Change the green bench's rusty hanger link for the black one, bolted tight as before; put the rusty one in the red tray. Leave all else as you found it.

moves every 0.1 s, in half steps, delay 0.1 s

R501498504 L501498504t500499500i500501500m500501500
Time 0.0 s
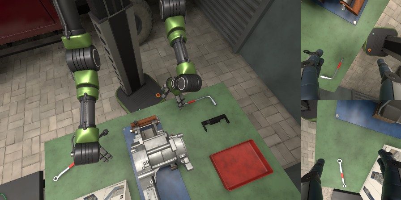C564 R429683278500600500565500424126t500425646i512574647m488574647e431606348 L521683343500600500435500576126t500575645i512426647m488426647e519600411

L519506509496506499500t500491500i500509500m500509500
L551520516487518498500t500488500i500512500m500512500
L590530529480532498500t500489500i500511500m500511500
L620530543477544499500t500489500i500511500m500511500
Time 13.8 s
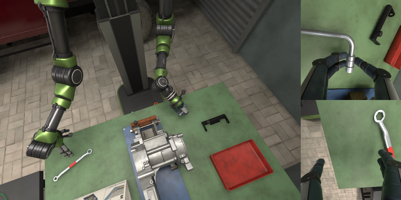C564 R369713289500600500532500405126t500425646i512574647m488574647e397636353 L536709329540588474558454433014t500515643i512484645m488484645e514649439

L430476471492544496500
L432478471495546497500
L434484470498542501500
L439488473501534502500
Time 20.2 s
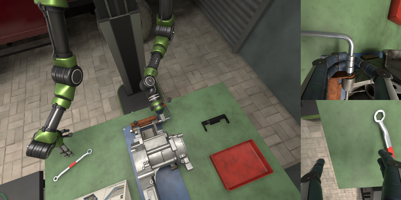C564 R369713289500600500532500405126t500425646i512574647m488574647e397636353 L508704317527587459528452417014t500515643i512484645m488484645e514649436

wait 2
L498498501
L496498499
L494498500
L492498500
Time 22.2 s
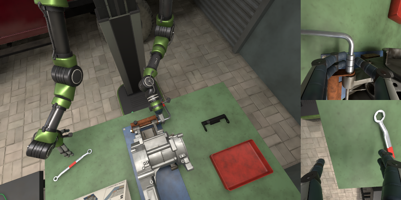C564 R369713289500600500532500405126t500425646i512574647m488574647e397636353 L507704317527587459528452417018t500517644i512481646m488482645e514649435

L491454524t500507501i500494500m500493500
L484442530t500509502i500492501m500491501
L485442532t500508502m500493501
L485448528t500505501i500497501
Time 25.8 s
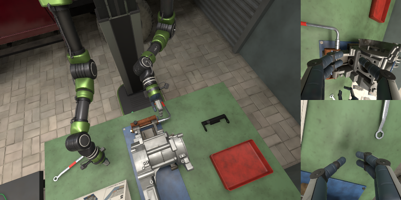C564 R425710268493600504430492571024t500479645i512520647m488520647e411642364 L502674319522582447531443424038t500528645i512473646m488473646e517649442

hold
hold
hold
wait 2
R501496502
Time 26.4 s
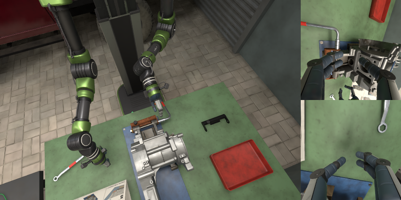C564 R427711268497600504435495576024t500479645i512520647m488520647e412643365 L502674319522582447531443424038t500528645i512473646m488473646e517649442

R501496504
hold
hold
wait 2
B499493500
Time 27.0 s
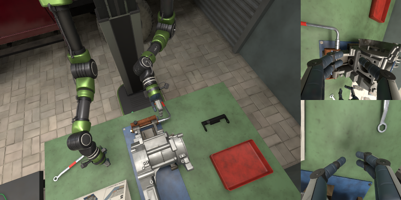C564 R427710268497600504435495576024t500479645i512520647m488520647e412643365 L502674319522582447531443424038t500528645i512473646m488473646e517649442

B497481500
R496498501 B494467500
R490500501499502498500 B492456500
B491447500
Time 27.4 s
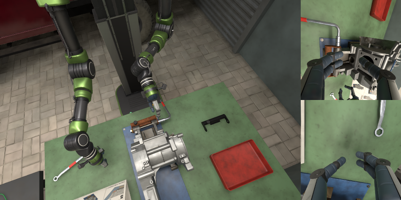C564 R422710267496600504435494576024t500479645i512520647m488520647e405643364 L497674318521582447531443424038t500528645i512473646m488473646e510649441

B491441500
B490440500
B490442501
B491448501
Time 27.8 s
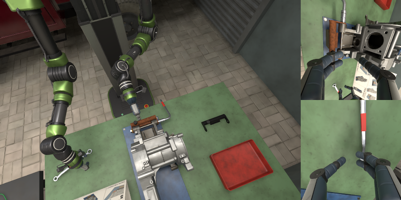C564 R397710264497600504436495577024t500479645i512520647m488520647e382643361 L472673314522582447530442424038t500528645i512473646m488473646e487649437

B493457500
B495468500
B497481500
hold
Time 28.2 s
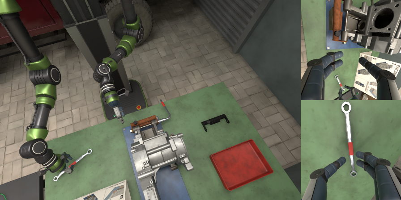C564 R378710261497600504436495577024t500479645i512520647m488520647e364643358 L453673311522582447530442424038t500528645i512473646m488473646e468649434

hold
hold
hold
hold
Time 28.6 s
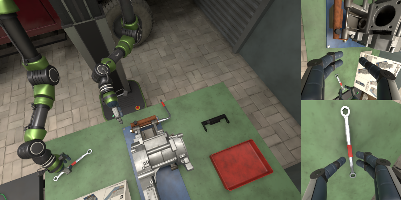C564 R378710260496600504436495577024t500479645i512520647m488520647e362643357 L453674311522582447531443424038t500528645i512473646m488473646e467649434

hold
hold
hold
R503498501
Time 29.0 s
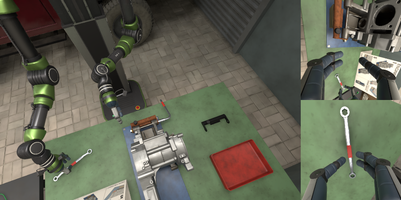C564 R377710260497600504436495577024t500479645i512520647m488520647e362643357 L452674311522582447531442424038t500528645i512473646m488473646e467649434

hold
hold
hold
hold
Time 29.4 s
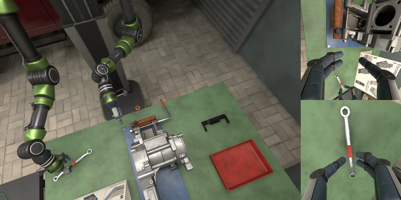C564 R378710260497600504436495577024t500479645i512520647m488520647e362643357 L452674311522582447531443424038t500528645i512473646m488473646e467649434

R501500502
R501500502
hold
hold
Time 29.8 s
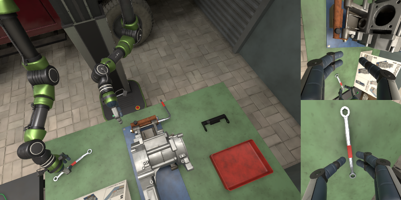C564 R377710260497600504436495577024t500479645i512520647m488520647e362643357 L452674311522582447531443424038t500528645i512473646m488473646e467649434

hold
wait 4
R501512502
R501524502
R500538500500498500500
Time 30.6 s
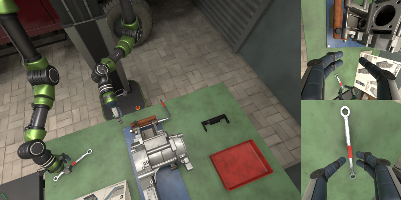C564 R377711260497600504436495577024t500479645i512520647m488520647e362643357 L452674311522582447531443424038t500528645i512473646m488473646e467649434

R500544500
R501542502
R501534502
R501524502
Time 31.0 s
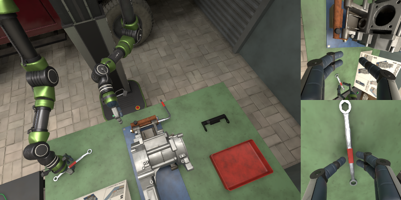C564 R377719260497600504435495576024t500479645i512520647m488520647e362642355 L452674311522582447531443424038t500528645i512473646m488473646e467649434

R501518502
R501516502
R501514502
R501510502
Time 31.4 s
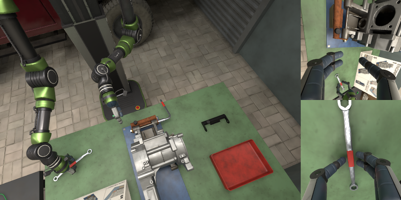C564 R377722260497600504435495576024t500479645i512520647m488520647e362642354 L452674311522582447531442424038t500528645i512473646m488473646e467649434

hold
R499506504t500498501
hold
Rt500497502
hold
R499504504t500496502
R499498504
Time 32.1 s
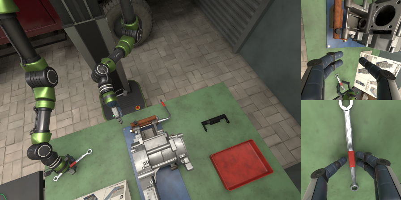C564 R378722259497600503435496576022t500481645i512520647m488520647e362641354 L452674311522582447531442424038t500528645i512473646m488473646e467649434

R499496504t500501500i500498499m500498499
Rt500505499i500495499m500495499
Rt500501500i500498500m500498500
hold
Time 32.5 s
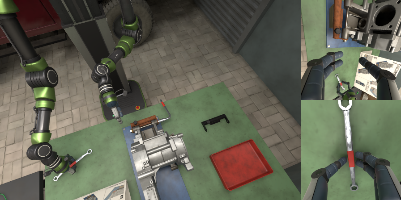C564 R378722260497600504435495576018t500483645i512517646m488517646e362642354 L452674311522582447531443424038t500528645i512473646m488473646e467649434

hold
Rt500500501i500499500m500499500
Rt500501500
Rt500502499
Rt500507498i500495499m500495499
Rt500510497i500493498m500493498
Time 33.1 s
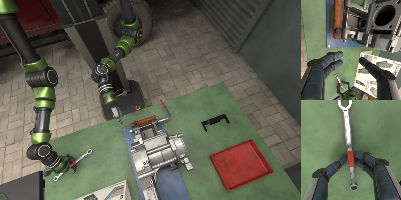C564 R378722260497600504435495576017t500483646i512517646m488517646e362642354 L452674311522582447531443424038t500528645i512473646m488473646e467649434

Rt500501500i500498500m500498500
Rt500501500i500499500m500499500
Rt500505498i500495498m500495498
Rt500510496i500492497m500492497
Rt500509496
Rt500509496
Rt500510496i500492497m500491497
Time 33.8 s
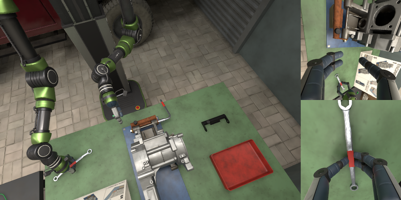C564 R378722260497600504435495576009t500488644i512513646m488513646e362642354 L452674311522582447531443424038t500528645i512473646m488473646e467649434

hold
Rt500509496i500491497
hold
hold
R501494502
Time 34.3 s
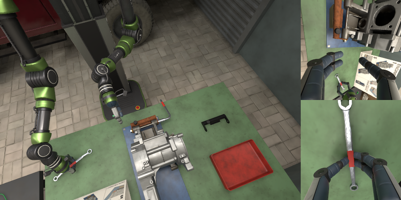C564 R378722260497600504435495576008t500488644i512513646m488513646e362642354 L452674311522582447531443424038t500528645i512473646m488473646e467649434

R501490502
R501484502
R501482502
hold
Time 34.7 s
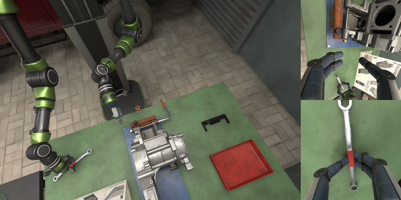C564 R378721260497600504435495576008t500488644i512513646m488513646e362642355 L452674311522582447531443424038t500528645i512473646m488473646e467649434

R501490502
hold
hold
hold
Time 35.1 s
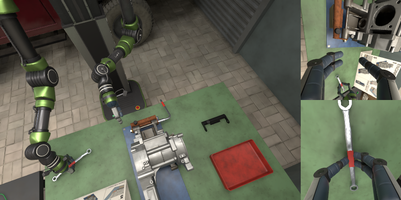C564 R378719260497600504435495576008t500488644i512513646m488513646e362642355 L452674311522582447531443424038t500528645i512473646m488473646e467649434

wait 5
R509492510495492497500 L509486503491496518500
R520486519488482495500 L520472504482490537500
R532480530481472491500 L533456505472486557500
R541474538476466489500 L540448507464482568500
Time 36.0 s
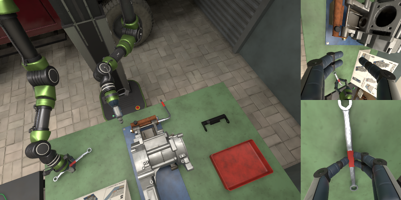C564 R379718261498600500431499572008t500488644i512513646m488513646e362643357 L454671311514581443540443428038t500528645i512473646m488473646e467649436

R544472541473462487500 L542442508462482574500
R547470542471462488500 L543440510461480577500
R546472540471462488500 L542438508461480577500
R546472540471462486500 L542440508461480577500
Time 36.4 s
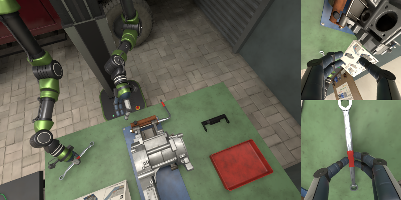C564 R387714267506599485418513555008t500488644i512513646m488513646e361646368 L460662312489567427569453446038t500528645i512473646m488473646e467647445

R545472543469462487500 L543440510461482577500
R543472545469462489500 L543440510461482577500
R543472545467462489500 L543438512462482579500
R545472545467464489500 L543438512462484579500
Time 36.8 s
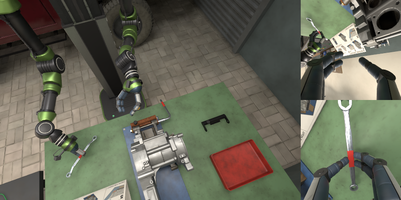C564 R395710274518594471409527532008t500488644i512513646m488513646e360648379 L467651312473540413590479462038t500528645i512473646m488473646e464646452

R545474545467464489500 L543438512460486579500
R545474545467464489500 L543438512459486578500
R543476545467464489500 L543438512460488579500
R543476545467464489500 L545438511462488579500
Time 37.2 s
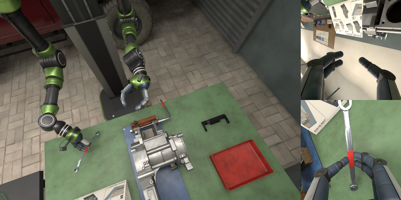C564 R403705280530586459407536507008t500488644i512513646m488513646e360649388 L474640314470506405595514471038t500528645i512473646m488473646e459644456

R543476545465466490500 L546438513460490579500
R543476545465466490500 L548438514459492578500
R543478545465466490500 L549438516459494578500
R541478546465466490500 L551438516459496578500
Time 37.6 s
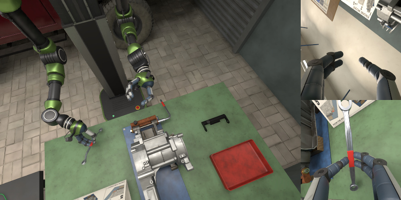C564 R410701288544575450410540481008t500488644i512513646m488513646e359649395 L482629315480472406581548468038t500528645i512473646m488473646e456644457

R541478546465466490500 L551438516457498578500
R542480548465466490500 L553436515457500578500
R541480546465466488500 L553436515457502578500
R541482546465466488500 L553436515455504577500
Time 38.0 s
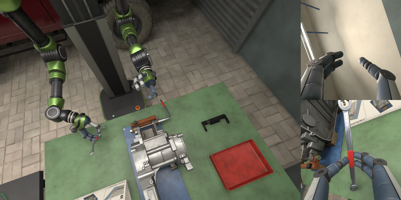C564 R418697295558561446419538456008t500488644i512513646m488513646e358649399 L491618318500445416554570454038t500528645i512473646m488473646e455644455

R541482546465466488500 L555436516455504577500
R541482546464466490500 L555436516455506577500
R539484545464466490500 L557436516455508577500
R539486545465466490500 L557436516454512575500
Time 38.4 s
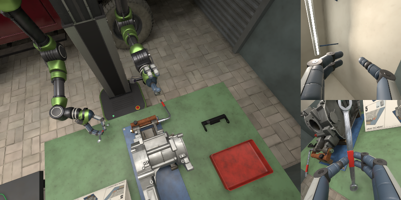C564 R425694302572546448432532434008t500488644i512513646m488513646e358649401 L500607320526431432520573434038t500528645i512473646m488473646e456645452

R539488545465464488500 L557436516452512575500
R539490545465464490500 L559434515452514574500
R537490545465464490500 L560434517452514574500
R537492545465466490500 L562434518451516572500
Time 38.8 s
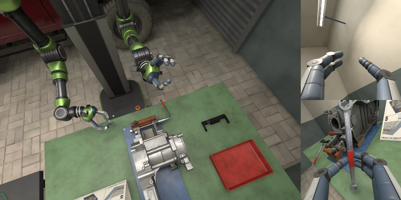C564 R432692310584532456448520417008t500488644i512513646m488513646e358649399 L511597323552432448487553416038t500528645i512473646m488473646e457647447

R537492545465464490500 L561434521451518572500
R536494543467464489500 L563434520448520570500
R536496543467464489500 L563434520448522570500
R536498543467464489500 L565436520448522568500
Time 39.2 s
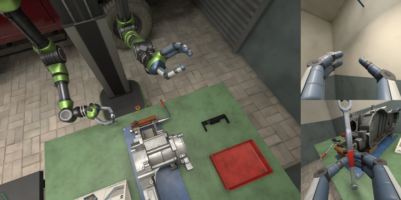C564 R438691317593519469467505406008t500488644i512513646m488513646e358649395 L522586326573445460462517409038t500528645i512473646m488473646e459648440

R534498544467464489500 L563434522448524568500
R534498544467464489500 L566436526447524567500
R534498544467462489500t500508497 L567436527447526565500
R534500544467462489500 L569436527447528565500
